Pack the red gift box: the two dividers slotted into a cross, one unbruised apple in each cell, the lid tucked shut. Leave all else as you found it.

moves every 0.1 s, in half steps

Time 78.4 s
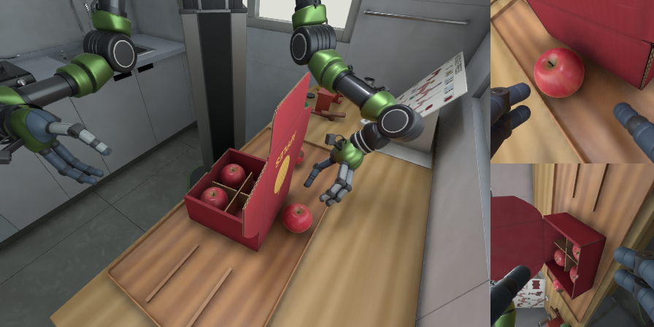C543 R427578335580559486442581510079t500451646i512547647m488547646e407552424 L547613348439566456476538590078t500548645i512453647m488453646e550549433

L480498467517480515500
L490498485509490508500
hold
L501498503
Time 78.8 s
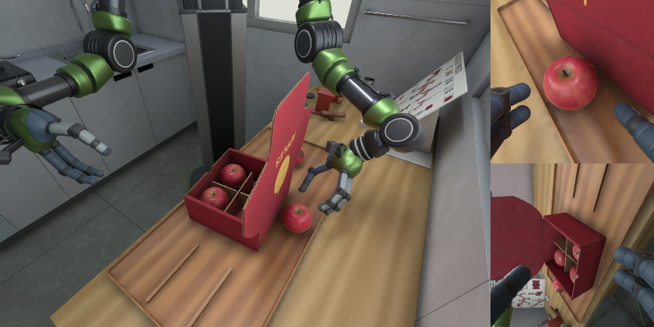C543 R427578335580559486442581510079t500451646i512547647m488547646e407552424 L544613343438566456466528590078t500548645i512453647m488453646e552546428

hold
L498502499
L484514488498500499500
L467528476
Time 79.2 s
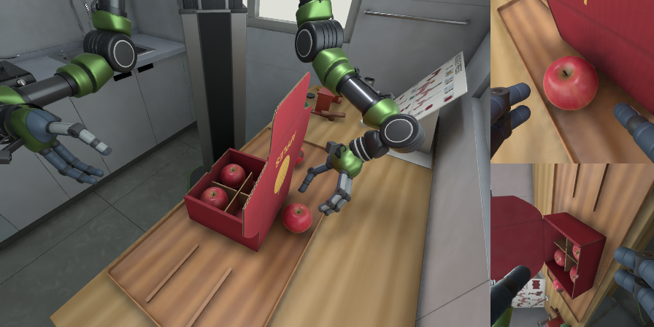C543 R427578335580559486442581510079t500451646i512547647m488547646e407552424 L544613343438565456466529590078t500548645i512453647m488453646e552545427

L461538472
L461538475
L466534478
L470530480
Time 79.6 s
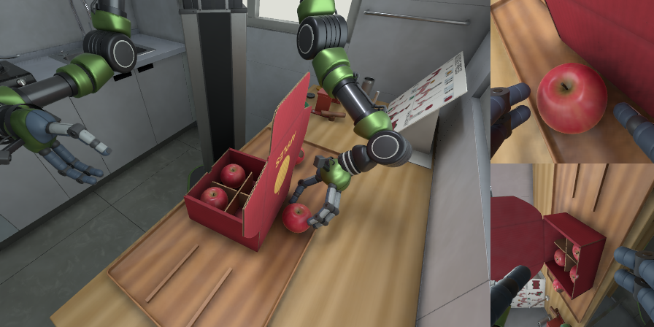C543 R427578335580559486442581510079t500451646i512547647m488547646e407552424 L537620338438565456467529590078t500548645i512453647m488453646e551540420

L479520488
hold
hold
Lt500495500i500504500m500505500
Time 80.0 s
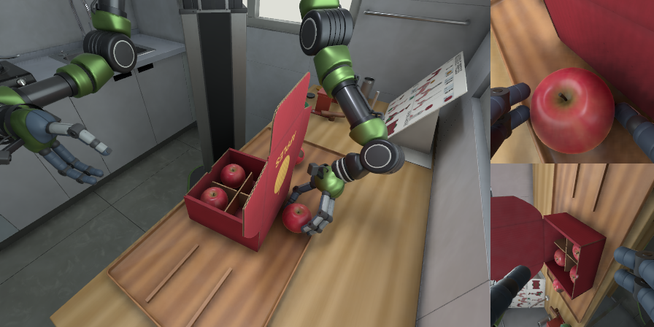C543 R427578335580559486442581510079t500451646i512547647m488547646e407552424 L534623336439565456466529590078t500548645i512453647m488453646e551537415

Lt500494500i500505500
Lm500505500
Lt500495500i500505500m500505500
Lt500495500i500505500m500505500
